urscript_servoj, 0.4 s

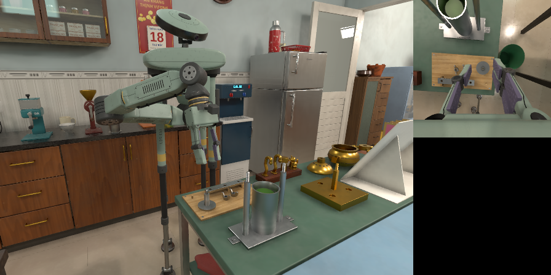R joints 68 96 -63 126 -82 93 41, 652 -3 172, 32 11 -94, 33 -94 0, 44. Torso joints 618. Base. Camera 1262 -141 397, -94 20 -26, 21 98 -1
servoj([1.1845, 1.6761, -1.1043, 2.2005, -1.4365, 1.6178, 0.7199])
rq_move(162)
set_torso([0.618])
set_base([0.000, 0.000, 0.0000])

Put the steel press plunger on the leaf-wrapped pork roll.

servoj([1.2405, 1.5765, -1.2314, 2.2912, -1.5598, 1.5607, 0.6913])
set_base([0.000, 0.000, 0.0001])
